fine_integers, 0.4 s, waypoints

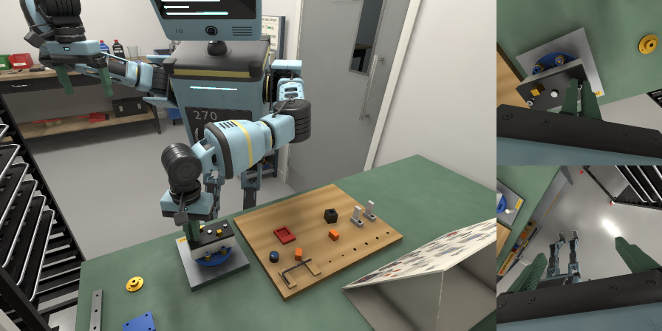R 410 -258 409, 0 0 -100, 0 -100 0, 110. L 585 70 114, 0 0 -100, 5 -100 0, 8. Base. Camera 1008 296 603, -83 -16 -53, -19 98 0
41005,-25786,40898,-31402,-1,-26,11000,58478,6969,11449,31392,838,-21,760,0,0,0

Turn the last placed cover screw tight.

40971,-25721,40983,-31404,-3,-42,11000,58402,7034,11449,30784,-6197,-16,2259,4,3,1
